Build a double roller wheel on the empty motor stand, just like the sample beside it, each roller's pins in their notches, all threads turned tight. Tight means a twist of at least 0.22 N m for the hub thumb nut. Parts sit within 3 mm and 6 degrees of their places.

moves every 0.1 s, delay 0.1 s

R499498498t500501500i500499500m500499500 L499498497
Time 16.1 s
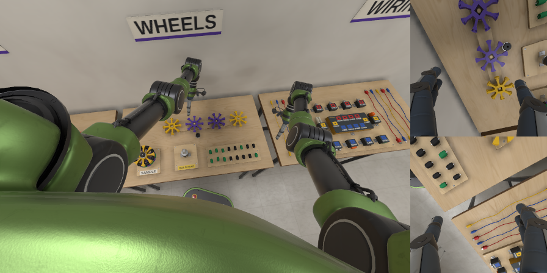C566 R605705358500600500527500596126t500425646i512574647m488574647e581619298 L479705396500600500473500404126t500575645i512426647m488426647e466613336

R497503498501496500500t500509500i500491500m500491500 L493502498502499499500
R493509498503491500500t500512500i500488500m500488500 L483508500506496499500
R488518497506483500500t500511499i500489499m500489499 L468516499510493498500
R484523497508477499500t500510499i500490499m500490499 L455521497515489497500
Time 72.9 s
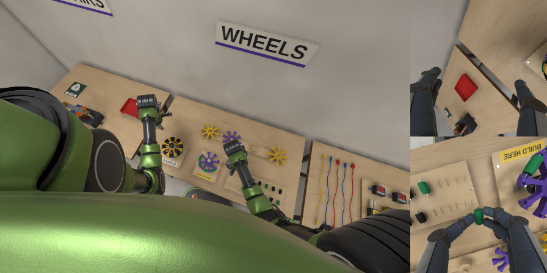C566 R537733306485599501418487556012t500486645i512515646m488514647e555653233 L433703372492583555512556418126t500575645i512426647m488426647e448653270

R441477535504524513500
R440481537501524510500
R439486538498523507500
R443495537492522502500
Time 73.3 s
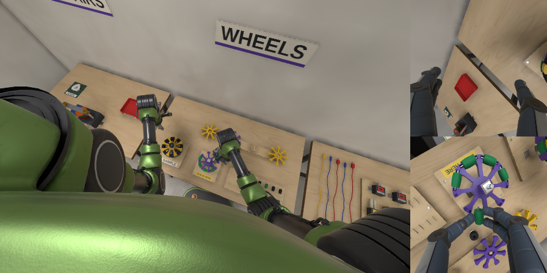C566 R516726319472595512440473575012t500486645i512515646m488514647e551652244 L433703373492583556512556418126t500575645i512426647m488426647e448653271

R450502532486520498500
R465508520481515494500
R481510507480509493500
R495511496482505493500
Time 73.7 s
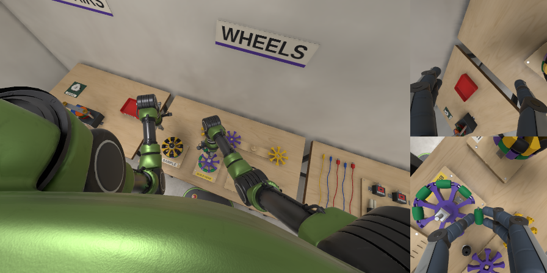C566 R500727329477597501458489590012t500486645i512515646m488514647e541645266 L433703372492583555512556418126t500575645i512426647m488426647e448653270

R502509492485502495500
R504505492491500497500
hold
R502500497499500499500
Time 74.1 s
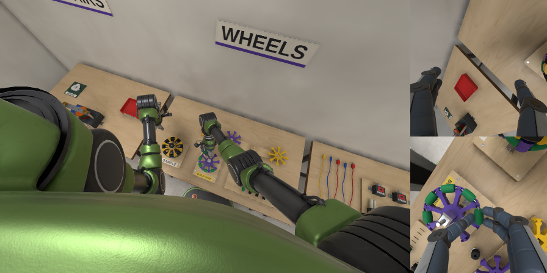C566 R500730327483598486460506592012t500486645i512515646m488514647e534636281 L433703372492583555512556418126t500575645i512426647m488426647e448653270

hold
hold
hold
R501500499500499501500
R501501499500498501500
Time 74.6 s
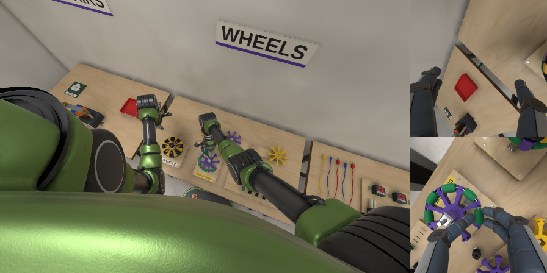C566 R500730327484598485461507592012t500486645i512515646m488514647e533635282 L433703372492583556512556418126t500575645i512426647m488426647e448653270

R501502499
R501503498
R502503498
R502503499501500499500
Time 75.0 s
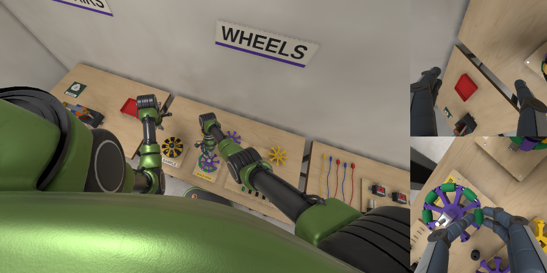C566 R500731327483597485459507591012t500486645i512515646m488514647e533635283 L433703372492583556512556418126t500575645i512426647m488426647e448653270

R501503499502500496500
R500502499504500493500t500508497i500493497
R498502498504500490500
R498503497505500489500
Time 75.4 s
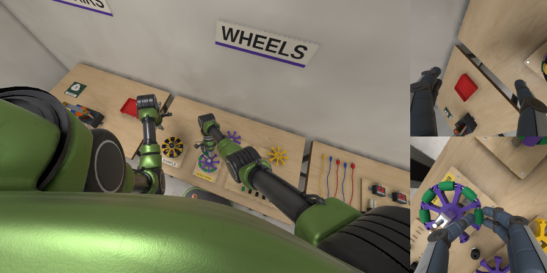C566 R501733327487598487459507591012t500486645i512515646m488514647e532634283 L433703372492583555512556418126t500575645i512426647m488426647e448653270

R498503497505500490500
R499503498505500491500
R499501498503500494500
hold
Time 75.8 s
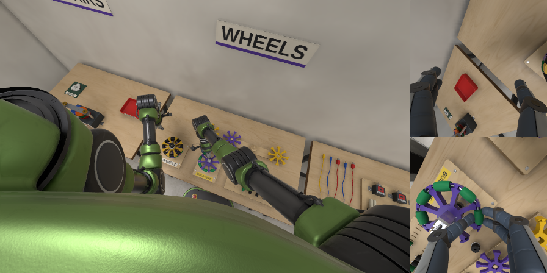C566 R500734327500600493460507592012t500486645i512514646m488514647e528633282 L433703372492583555512556418126t500575645i512426647m488426647e449653270

hold
R501499499
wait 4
R501499498
hold
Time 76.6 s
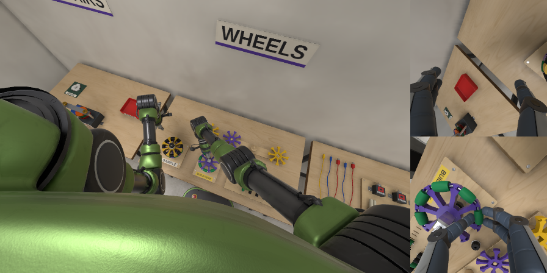C566 R500734327502600494460507592012t500486645i512514646m488514647e527632283 L433703372492583556512556418126t500575645i512426647m488426647e448653270

hold
hold
Rt500504499i500497499m500496499
Rt500499500i500499500m500499500
Rt500499500i500501500m500502500
